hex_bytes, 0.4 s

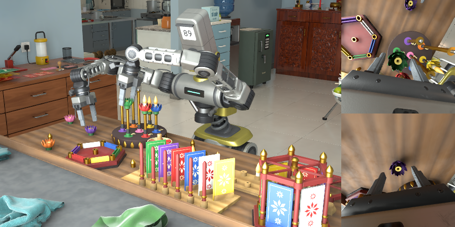R -371 614 1951, 18 98 -10, 50 0 87, 70. L -183 488 1827, -18 98 10, 50 0 87, 66. Base. Camera 680, 0 29 96, 100 1 0

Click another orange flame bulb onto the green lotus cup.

8008008008008008005C87C36755C380080080065C800800800
